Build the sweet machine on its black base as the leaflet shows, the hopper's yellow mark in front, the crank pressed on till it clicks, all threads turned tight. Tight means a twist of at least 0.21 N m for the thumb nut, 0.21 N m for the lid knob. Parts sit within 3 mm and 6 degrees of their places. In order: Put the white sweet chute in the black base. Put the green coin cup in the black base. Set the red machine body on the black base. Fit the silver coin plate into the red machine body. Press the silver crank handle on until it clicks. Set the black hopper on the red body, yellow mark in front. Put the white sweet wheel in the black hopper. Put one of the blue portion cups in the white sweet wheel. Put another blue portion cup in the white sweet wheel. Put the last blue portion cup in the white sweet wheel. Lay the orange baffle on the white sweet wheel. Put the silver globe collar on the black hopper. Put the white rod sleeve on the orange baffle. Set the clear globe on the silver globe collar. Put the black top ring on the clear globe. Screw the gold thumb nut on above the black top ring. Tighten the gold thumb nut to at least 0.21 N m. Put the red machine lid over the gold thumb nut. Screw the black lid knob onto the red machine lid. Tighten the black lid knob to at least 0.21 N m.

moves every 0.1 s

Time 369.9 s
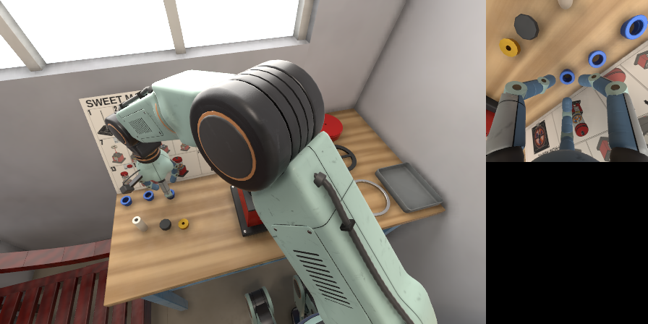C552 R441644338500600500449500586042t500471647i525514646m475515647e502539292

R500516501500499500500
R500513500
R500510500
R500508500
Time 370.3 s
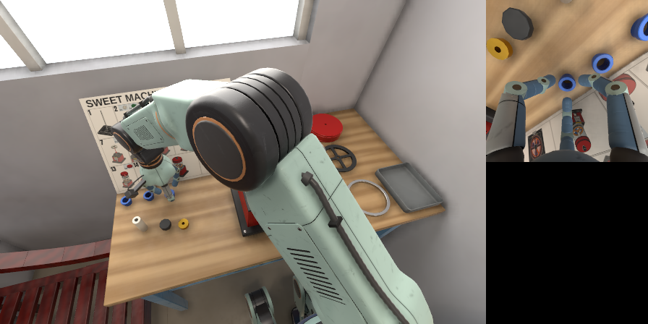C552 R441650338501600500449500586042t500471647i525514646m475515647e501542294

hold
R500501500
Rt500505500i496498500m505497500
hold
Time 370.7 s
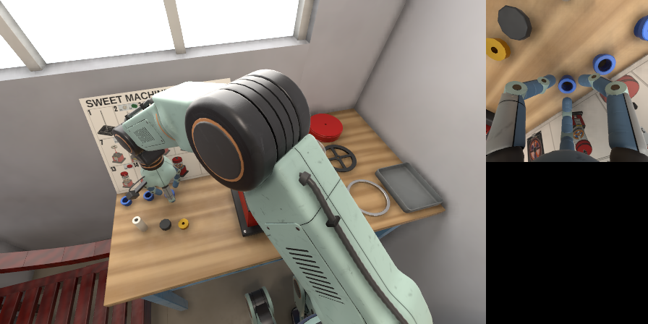C552 R441651338500600500449500586042t500471647i525514646m475515647e501542294

Rt500505500
Rt500505500i496498500m505497500
Rt500505500i496498500m505497500
Rt500505500i496498500
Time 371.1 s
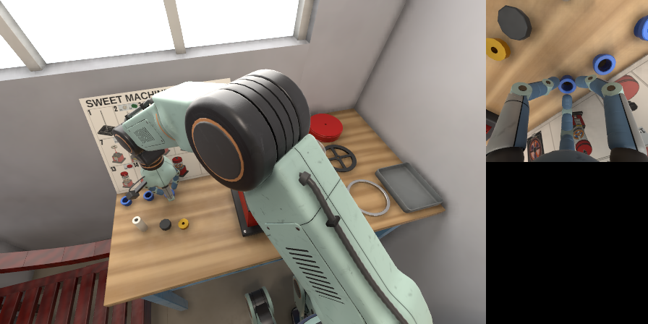C552 R441651338500600500449500586028t500479647i520511646m482511647e501542294

Rt500505500i496498500m505497500
Rt500503499i497499499m504498498
Rt500505497i493496497m508495496
hold
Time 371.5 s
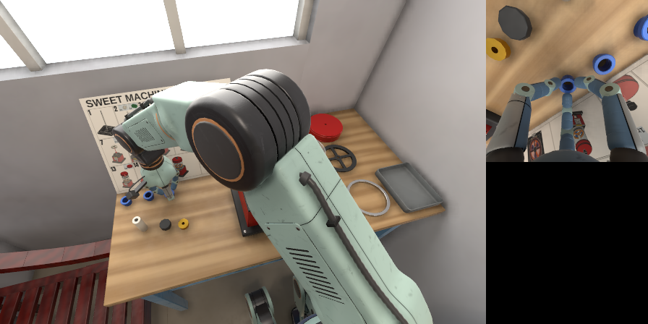C552 R441650338500600500449500586024t500481647i519511647m483510647e501542294

Rt500507498i492495497m508495497
hold
Rt500504499i494497498m506497498
Rt500505498i493496497m507496496
Ri492495496m508495496
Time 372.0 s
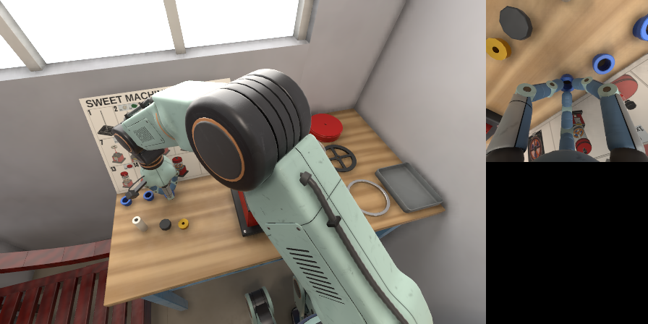C552 R441650338500600500449500586016t500485645i515509646m487507646e501542294

R500501500t500506497i491495495m510495495
R504493501t500507497i490494495m511494495
R510484502499499500500t500508496i489493494m512494493
R522477505498496500500t500509496i488493494m513493493
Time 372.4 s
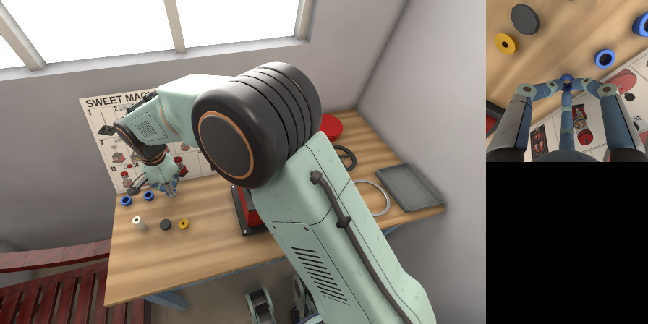C552 R443647338500600500448501585015t500485646i515509646m487507646e503540293

R534475508497494499500t500510495i487492493m514493492
R540473510496493499500
R542473510496493499500
R543473509496493499500
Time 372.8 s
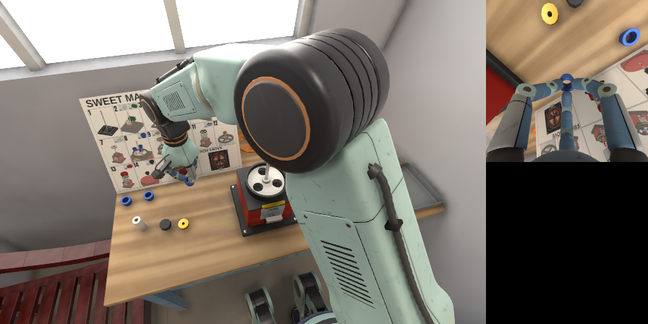C552 R461634342501600494439506579015t500485646i515509646m487507646e514532292

R542473508497494499500
R542473508497494499500
R542473507497494499500
R543472506497495499500
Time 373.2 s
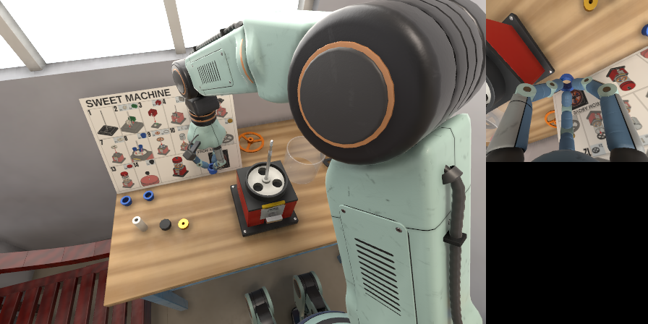C552 R480622345503599490432509573015t500485646i515509646m487507646e525525288

R542472505497495499500
R542473503497495499500
R543474500498496499500
R543477495498496500500
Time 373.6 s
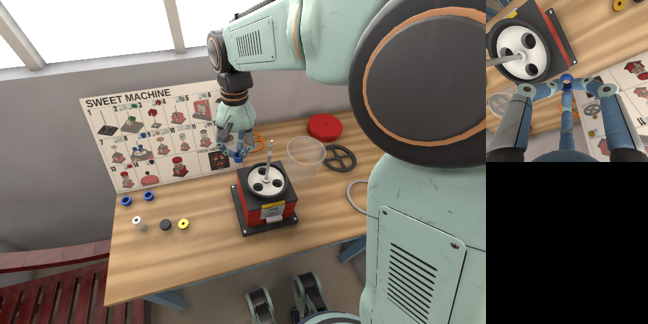C552 R498610346503599487427511568015t500485646i515509646m487507646e534519283

R543480489498496500500
R536491482498497499500
R527502479499498499500
R514510486
